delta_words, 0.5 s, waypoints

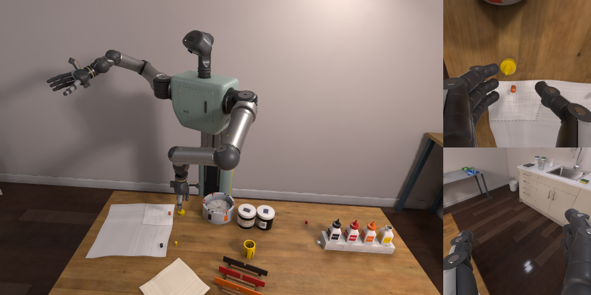R -741 399 1217, -62 34 -71, -76 -3 65, 126, tips 0 -75 145, 23 74 147, 0 74 147, -23 74 147. L -162 911 1039, -2 100 3, -4 3 -100, 52, tips 0 35 144, 23 -34 147, 0 -34 147, -23 -34 146. Base. Camera 1007, 2 49 87, 100 -5 0

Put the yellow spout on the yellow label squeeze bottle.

R right 0 tipaway 0 L left 8 down 25 away 20 tipaway 1 ccw 1 tipright 2 open 1t500500500i500500499m500500500r500500500 B500500500
